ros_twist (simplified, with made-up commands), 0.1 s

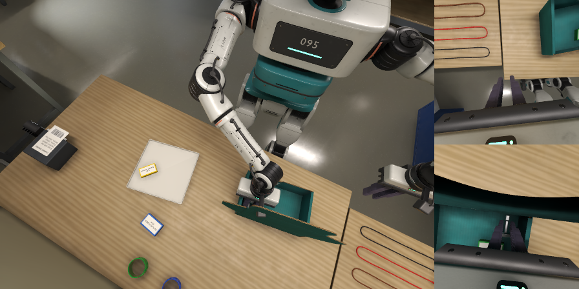R 555 25 18, 21 2 -98, 5 -100 -1, 19. L 380 379 141, 0 0 -100, 0 -100 0, 20. Base. Camera 708 -65 809, -40 -13 -91, -37 93 3

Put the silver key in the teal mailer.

right_twist: {linear: {x: 0.000, y: 0.000, z: 0.000}, angular: {x: 0.00, y: 0.00, z: 0.00}}
right_gripper: {position: 0.024}
left_twist: {linear: {x: 0.000, y: 0.000, z: 0.000}, angular: {x: 0.00, y: 0.00, z: 0.00}}
left_gripper: {position: 0.020}
cmd_vel: {linear: {x: 0.000, y: 0.000}, angular: {z: 0.00}}
